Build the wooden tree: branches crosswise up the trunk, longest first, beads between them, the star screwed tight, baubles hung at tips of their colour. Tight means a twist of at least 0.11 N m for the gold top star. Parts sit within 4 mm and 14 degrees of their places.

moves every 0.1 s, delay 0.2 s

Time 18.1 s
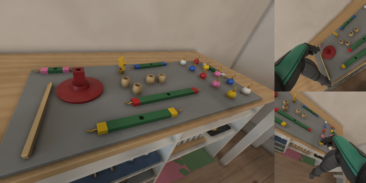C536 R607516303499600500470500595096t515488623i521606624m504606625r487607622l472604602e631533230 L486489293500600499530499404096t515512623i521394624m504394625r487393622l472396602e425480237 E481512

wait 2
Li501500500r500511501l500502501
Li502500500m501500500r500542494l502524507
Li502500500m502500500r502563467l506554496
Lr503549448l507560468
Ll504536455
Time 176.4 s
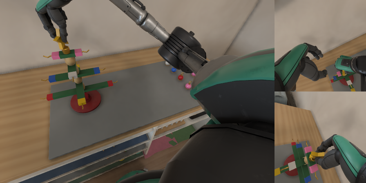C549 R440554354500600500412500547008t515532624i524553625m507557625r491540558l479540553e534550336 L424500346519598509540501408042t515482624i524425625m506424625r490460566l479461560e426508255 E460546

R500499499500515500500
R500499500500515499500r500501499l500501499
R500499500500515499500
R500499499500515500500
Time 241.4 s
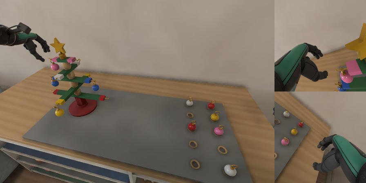C538 R617585315500600500526500597048t515515624i524578626m506578625r490540566l478539559e627543208 L389552395505593537507536407048t515485625i523422626m507422626r490459564l479461558e383541274 E514530

L516441514521505503500r500501501
L516442513521506503500e506496510
L521445511520506503500r500501501
L527449507519506502500
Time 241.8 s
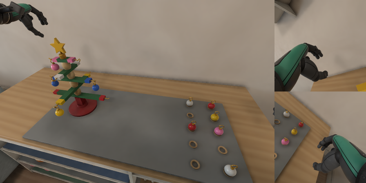C538 R617585314500600500526500597048t515515624i524578626m506578625r490540566l478539559e627543208 L396525402505577563497563423048t515485625i523422626m507422626r490459565l478462559e385540277 E514530

L537455501518507502500
L544461496516508502500
L548464494515508502500
L550466493515509502500
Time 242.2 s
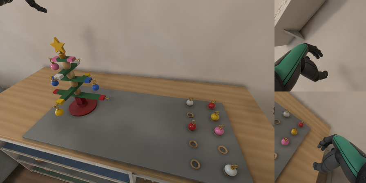C538 R617584314500600500526500597048t515515624i524578626m506578625r490540566l478539559e627543208 L410503404510558581488581443048t515485625i523422626m507422626r490460566l478462559e388539281 E514530

L551471493513509502500
L550479494510509502500
L552496494505510502500
L553514494500510503500e507505506
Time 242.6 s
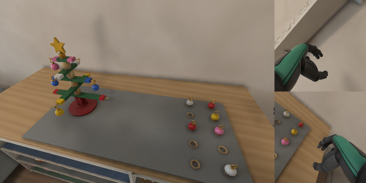C538 R617584314500600500526500597048t515515624i524578626m506578625r490540566l478539559e627543208 L431489402519542589479590462048t515485625i523422626m507422626r490460566l478462559e392540286 E514530

L553526494496511503500e507505506
L553530494494511503500e508505507
L554532494493511503500
L554532495493511503500
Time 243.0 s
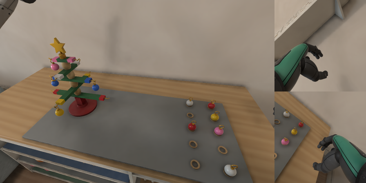C538 R617584314500600500526500597048t515515624i524578626m506578625r490540566l478539559e627543208 L455496400531544584470589465048t515485625i523422626m507422626r490460566l478462559e396542290 E514530

L555532495493511503500
L554532494493511503500
L554532494493510503500
L553532494493510503500
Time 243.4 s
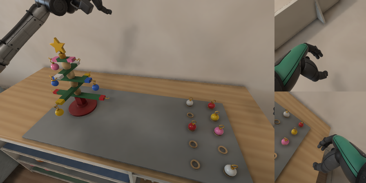C538 R617584314500600500526500597048t515515624i524578626m506578625r490540566l478539559e627543208 L478510397541554574460583462048t515485625i523422626m507422626r490460566l478462559e402545295 E514530

L552533492492511503500
L549534489492510504500
L542538482491509505500e513505506
L536542475490509505500
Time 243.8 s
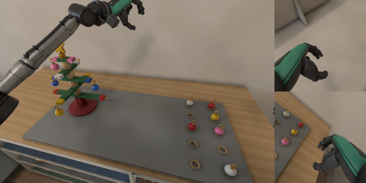C538 R617584314500600500526500597048t515515624i524578626m506578625r490540566l478539559e627543208 L501525393549563560450577460048t515485625i523422626m507422626r490460566l478462559e411549300 E514530

L531543471489509505500
L530545469488509506500
L529546469489508507500
L530546469489508507500
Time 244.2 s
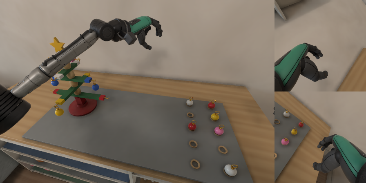C538 R617584314500600500526500597048t515515624i524578626m506578625r490540566l478539559e627543208 L517544382550575543439566456048t515485625i523422626m507422626r490460566l478462559e416552302 E514530

L530546469488508507500
L530546469488508506500e514508503
L530546470489508506500
L529545470489509507500
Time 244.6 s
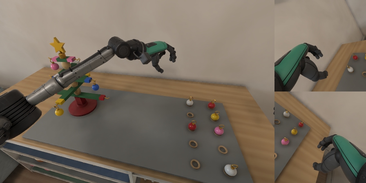C538 R617584314500600500526500597048t515515624i524578626m506578625r490540566l478539559e627543208 L530564368546586523428551454048t515485625i523422626m507422626r490460566l478462559e420557302 E514530

L530546469488509507500
L530547469488508506500
L530547469489508506500
L529545470489508506500
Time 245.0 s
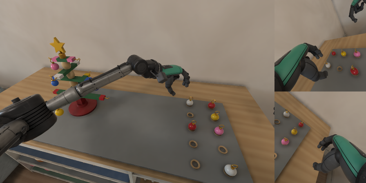C538 R617584314500600500526500597048t515515624i524578626m506578625r490540566l478539559e627543208 L542585354539592502418536456048t515485625i523422626m507422626r490460566l478462559e429561304 E514530

L527544473490507506500
L524541476492506505500
L516532484495504503500e519507497
L507519492497502502500
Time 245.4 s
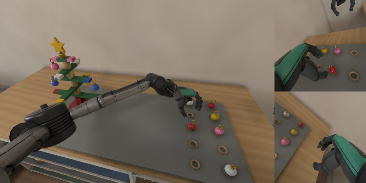C538 R617584314500600500526500597048t515515624i524578626m506578625r490540566l478539559e627543208 L554604341530594484410522461048t515485625i523422626m507422626r490460566l478462559e441568303 E514530

L502508498
L500503499
hold
hold
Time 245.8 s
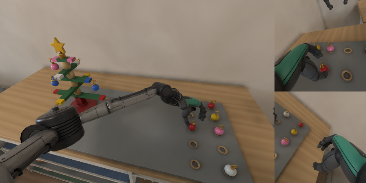C538 R617584314500600500526500597048t515515624i524578626m506578625r490540566l478539559e627543208 L557612338527594479409518463048t515485625i523422626m507422626r490460566l478462559e447570302 E514530

L500504502
L500509504501499499500t500497500i500503500m499504500
L501517505t500495500i500505500m499506500
L501522504t500495500i500505500m500506500
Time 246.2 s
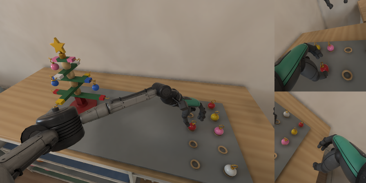C538 R617584314500600500526500597048t515515624i524578626m506578625r490540566l478539559e627543208 L557613338527594479409518463048t515485625i523422626m507422626r490460566l478461559e447570302 E514530

L501519502t499495500i500506500m500506500
L500514500t499496500i500506500m500506500
L499507500t500496500i500506500m500506500
Lt500495500i500506500m500506500
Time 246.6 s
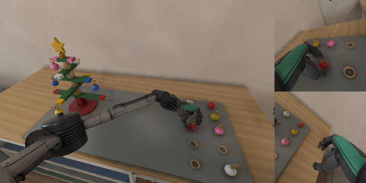C538 R617584314500600500526500597048t515515624i524578626m506578625r490540566l478539559e627543208 L557621340528594480409519463035t515479625i523429626m506430626r490460566l478462559e449574300 E514530

Lt500495500i500506500m500501500
Lt500498499i500502499m500502499
Lt501493498i500503498m500504498r500500499l501499499
Lr500500497l501499498
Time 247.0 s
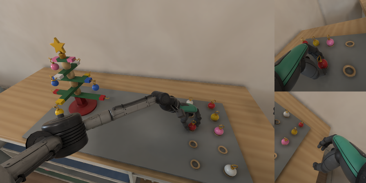C538 R617584314500600500526500597048t515515624i524578626m506578625r490540566l478539559e627543208 L557623340528594480409519463028t515477625i524434626m506433626r490460566l478462559e450574300 E514530

Ll501500497
Li499503500r500500497l500500497
Lr500500497
hold
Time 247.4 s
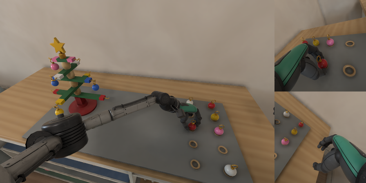C538 R617584314500600500526500597048t515515624i524578626m506578625r490540566l478539559e627543208 L557623339528594480409519463027t515476624i524434625m506434625r490460563l479461557e450574300 E514530

Lt500494499r500499498l500499499
hold
L500498500
L500493500
L499485500
L492476499500498500500
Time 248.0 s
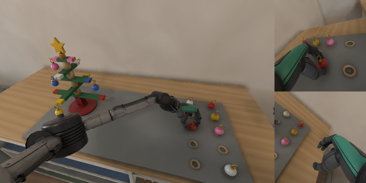C538 R617584314500600500526500597048t515515624i524578626m506578625r490540566l478539559e627543208 L557622339528594480409519463027t515476624i524434626m506434625r490459560l478460554e450574300 E514530

L481470498500495500500
L465471496500490500500e455489502
L451476495500487500500t501493499i500504499m500504499r500499499l500499499e443489497
L444478493500486499500t501492499r500499498l500499498
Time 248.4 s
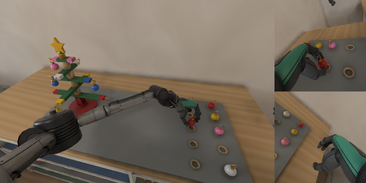C538 R617584314500600500526500597048t515515624i524578626m506578625r490540566l478539559e626543208 L554613339529594481411519459027t515476624i524434626m506434625r490459560l478460554e443572301 E514530

L441480493500485500500i499505499
L440480493499484500500r500499498
L440481493499485500500m500505498l501500499
L441481494499486500500
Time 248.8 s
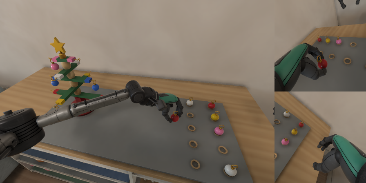C538 R617584314500600500526500597048t515515624i524578626m506578625r490540566l478539559e627543208 L531603337532594489421520442027t515476624i524434626m506434626r490458558l478459553e418567297 E514530

L440482495499486499500
L440484496499487499500
L440484497498488499500
L440484498498488498500
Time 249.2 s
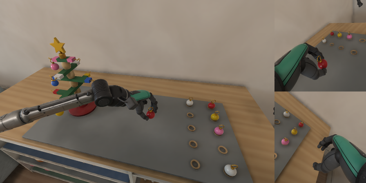C538 R617584314500600500526500597048t515515624i524578626m506578625r490540566l478539559e627543208 L506595335535593496437521425027t515476625i523435626m507435625r490458557l479459552e395559284 E514530

L439484498498488498500
L439484498497489498500
L440483499497489498500
L440482501497489498500e491458452
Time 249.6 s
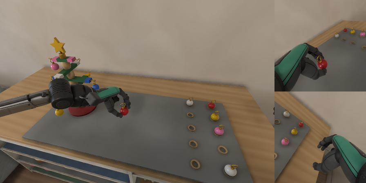C538 R617584314500600500526500597048t515515624i524578626m506578625r490540566l478539559e627543208 L480588333538592502452521415027t515476625i523435626m507435625r490458557l479459552e379542266 E514530

L440480503496490498500e497468457
L441478505495490498500e499478461
L441477505494490498500e500487465
L441477505494491498500
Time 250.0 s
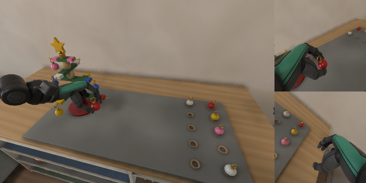C538 R617584314500600500526500597048t515515624i524578626m506578625r490540566l478539559e627543208 L455580333541591504467519407027t515476625i523435626m507435625r490458557l479459552e375524245 E514530

L441477506494491498500
L442480507494490498500
L443484509494489499500
L446496516493488499500
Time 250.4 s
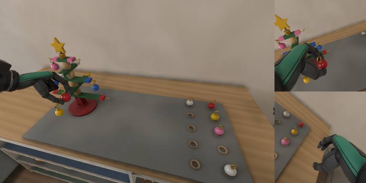C538 R617584314500600500526500597048t515515624i524578626m506578625r490540566l478539559e627543208 L430570336543590502482512402027t515476625i523435626m507435625r490458557l479459552e375520233 E514530

L449508524492486499500
L452519531491483499500t501491498m500503499
L453524535491482499500
L454526536491482499500
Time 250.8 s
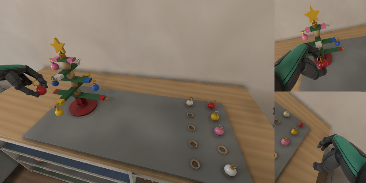C538 R617584314500600500526500597048t515515624i524578626m506578625r490540566l478539559e627543208 L407568342545589501500502400027t515476625i523435626m507435625r490458557l479459552e375521234 E514530

L455526535491482499500
L456527535491482500500
L458528537493483502500
L467531539499487505500
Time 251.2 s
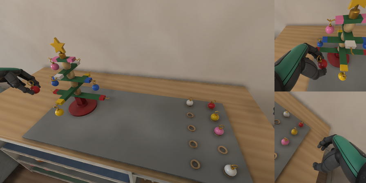C538 R617584314500600500526500597048t515515624i524578626m506578625r490540566l478539559e627543208 L387578357547588501525488404027t515476624i523435626m507434626r490458557l479459552e375527249 E514530

L477535540505492509500
L486538541511497513500
L493540542515501516500
L499538538515502516500
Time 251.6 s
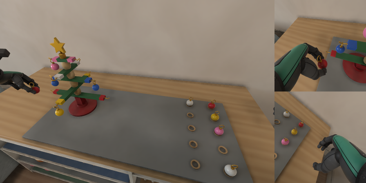C538 R617584314500600500526500597048t515515624i524578626m506578625r490540566l478539559e627543208 L372591373542590507543487411027t515476624i523435626m507434626r490458557l479459552e379540265 E514530

L502534532513502514500
L505523521510501510500
L507514510506501505500
Lt501493499i500504499
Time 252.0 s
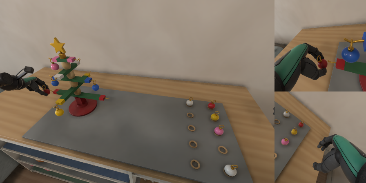C538 R617584314500600500526500597048t515515624i524578626m506578625r490540566l478539559e627543208 L369607389524594524541512410027t515476624i523435626m507434626r490458557l479459552e385550275 E514530

L502501501501500501500t500494499l500500501
Lr500500501
Li499503499m499503499
L501500500t501494499
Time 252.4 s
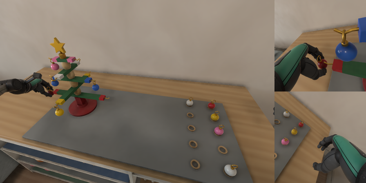C538 R617584314500600500526500597048t515515624i524578626m506578625r490540566l478539559e627543208 L370610392520594528539519410027t515476624i524435626m507434626r490458557l479459552e386552276 E514530

L502501497
L505502495500499500500
L509503493
L512503493
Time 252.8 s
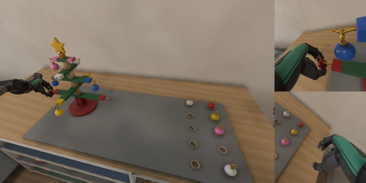C538 R617584314500600500526500597048t515515624i524578626m506578625r490540566l478539559e627543208 L371611392519594528539519410027t515476624i524434626m506434626r490458558l478459553e386552275 E514530

L512505495
L511506497
L507507498
L503506499
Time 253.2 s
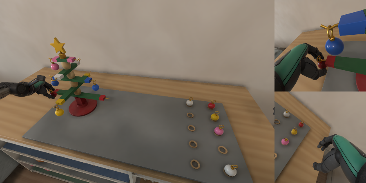C538 R617584314500600500526500597048t515515624i524578626m506578625r490540566l478539559e627543208 L375612389519594529540519411027t515476624i524434626m506434626r490458558l478459553e384551272 E514530

hold
hold
hold
hold
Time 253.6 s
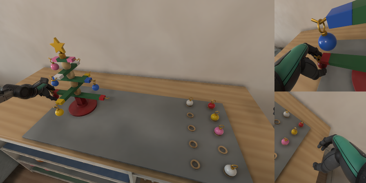C538 R617584314500600500526500597048t515515624i524578626m506578625r490540566l478539559e627543208 L377615389519594528540519410027t515476624i524434626m506434626r490458558l478459553e384551272 E514530

hold
Lt500495499m500502500r500500501
L500500500500500501500t500498500i500501500m500501500r500500501
Lt500501500i500499500m500499500r500500499
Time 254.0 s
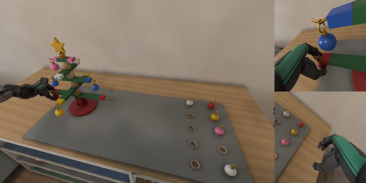C538 R617584314500600500526500597048t515515624i524578626m506578625r490540566l478539559e627543208 L377615389519594528540519410027t515476624i524434626m506434626r490458558l478459553e384551272 E514530

L500499500500500500500t500501500i500499500r500500499
L497497498t500502500i500498500m500498500
L492494494t500502500i500497500m500497500
L486490488500501500500t500505500i500494500m500494500r500500501l500500501
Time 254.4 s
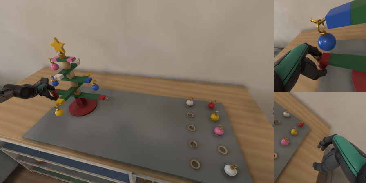C538 R617584314500600500526500597048t515515624i524578626m506578625r490540566l478539559e627543208 L377615389518594528540519410030t515478625i524433626m506433626r490458558l478459553e384551272 E514530

L483487480499503500500t500508500i500490500m500490500r500500503l500502503
L489487468498508502500t500505500r500500504
L497488457497513503500l500500502
L502490447496517504500l500500502
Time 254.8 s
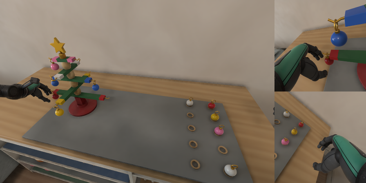C538 R617584314500600500526500597048t515515624i524578626m506578625r490540566l478539559e627543208 L371610382519594527537519409045t515484625i524424626m506424626r490458560l478460555e381547268 E514530

L505492441495519504500r499500502e491460464
L508494439494520504500l500500502e494469461
L512495441494520503500r500500502
L521495447496519502500r500501501l501500502
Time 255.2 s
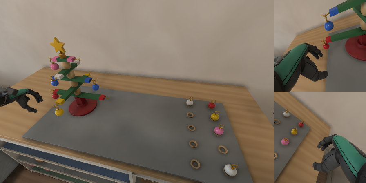C538 R617584314500600500526500597048t515515624i524578626m506578625r490540566l478539559e627543208 L372606359518597517513515402048t515485625i524422626m506422626r490458563l478460557e375530254 E514530

L533496454497518500500r500501501
L545496462497516499500r500501501
L552495467498515498500
L555495469498514497500r500501501
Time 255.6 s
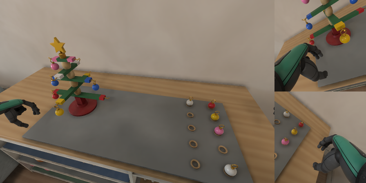C538 R617584314500600500526500597048t515515624i524578626m506578625r490540566l478539559e627543208 L383604337518598508486510401048t515485625i524422626m506422626r490459565l479460559e375522238 E514530

L555495470498514497500
L556495470498514498500
L556495471499514498500
L557497476499514497500
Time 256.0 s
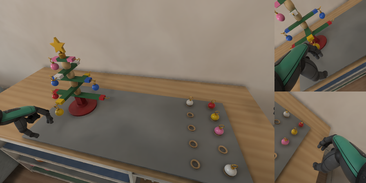C538 R617584314500600500526500597048t515515624i524578626m506578625r490540566l478539559e627543208 L406602324522598502467509406048t515485625i524422626m506422626r490460566l479460559e376517230 E514530

L559499481498514497500l500501500e500493514
L561500487498513498500e500492526
L562501491498513498500
L563502492498513498500
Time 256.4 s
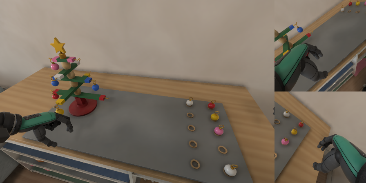C538 R617584315500600500526500597048t515515624i524578626m506578625r490540566l478539559e627543208 L431601314524597495449508414048t515485625i524422626m506422626r490460566l479461560e377514230 E514530

L563502492498513498500
L563502491498513498500
L562502491499513498500
L558503492499512499500
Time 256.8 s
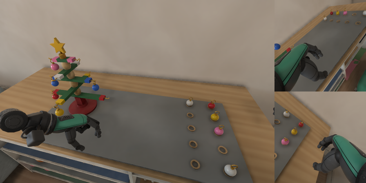C538 R617584314500600500526500597048t515515624i524578626m506578625r490540566l478539559e627543208 L458603310524596487433507426048t515485625i524422626m506422626r490460566l478461559e377514247 E514530

L553503494500512499500
L553503494500513500500
L558504492500515500500e535592530
L562505491500516499500e548575534
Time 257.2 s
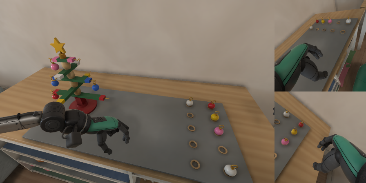C538 R617584314500600500526500597048t515515624i524578626m506578625r490540566l478539559e627543208 L482604306522596481420506440048t515485625i524422626m506422626r490460566l478461559e377540262 E514530

L564505490499516500500
L563505489499516500500
L563504489500517500500
L563503489500517500500
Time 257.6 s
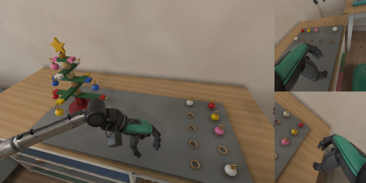C538 R617584314500600500526500597048t515515624i524578626m506578625r490540566l478539559e627543208 L508606303516595475409505460048t515485625i524422626m506422626r490460566l478461559e396574275 E514530

L563502489500517500500
L564501490500518501500
L564500490501518502500
L564500490501518501500
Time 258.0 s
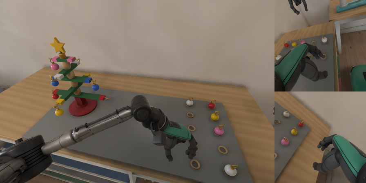C538 R617584314500600500526500596048t515515624i524578626m506578625r490540566l478539559e627543208 L535608298508595471401504485048t515485625i524422626m506422626r490460566l478461559e425584288 E514530

L563500490501518501500
L558502490500517501500
L552505490500515501500e559475500
L537507494501510500500e540476501
